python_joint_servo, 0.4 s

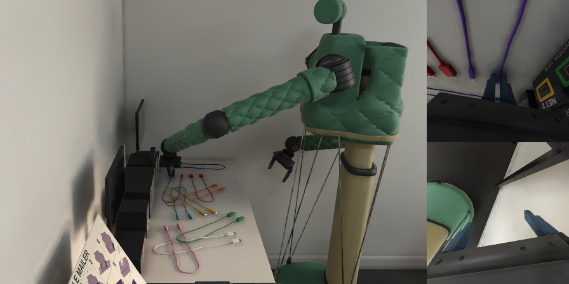R joints -48 9 -12 135 -17 -70 150, 246 -226 -5, 33 -15 -93, 68 -65 34, 110. L joints 68 21 -104 73 94 -42 -42, 824 -43 17, 2 -44 -90, 100 4 0, 11. Torso joints 871. Base. Camera 413 2043 889, 9 -95 -31, -99 -11 4
right.servo_j([-0.844, 0.163, -0.204, 2.364, -0.296, -1.225, 2.626])
right.gripper.move(0.110)
left.servo_j([1.189, 0.366, -1.818, 1.266, 1.641, -0.733, -0.728])
left.gripper.move(0.011)
torso.move(0.871)
base.move(0.000, 0.000, 0.000)

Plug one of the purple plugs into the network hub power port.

right.servo_j([-0.845, 0.163, -0.205, 2.367, -0.296, -1.227, 2.626])
left.servo_j([1.273, 0.430, -1.857, 1.421, 1.541, -0.706, -0.422])
left.gripper.move(0.000)
torso.move(0.870)
